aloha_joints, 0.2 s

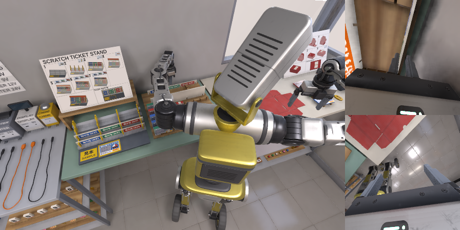R joints 25 104 -5 125 -67 99 -147, 285 -373 277, 0 0 -100, 0 -100 0, 110. L joints 83 25 -93 26 92 -82 -59, 612 343 79, 0 0 -100, 87 49 0, 18. Torso joints 455. Base. Camera -371 97 852, 64 16 -75, 20 -98 -3
[1.455, 0.435, -1.622, 0.461, 1.612, -1.431, -1.036, 0.17, 0.438, 1.813, -0.083, 2.179, -1.177, 1.735, -2.564, 1.00, 0.455, 0.000, 0.000, 0.000]

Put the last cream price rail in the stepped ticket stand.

[1.456, 0.438, -1.623, 0.466, 1.611, -1.430, -1.034, 0.17, 0.440, 1.813, -0.084, 2.179, -1.177, 1.735, -2.564, 1.00, 0.455, 0.000, 0.000, 0.000]
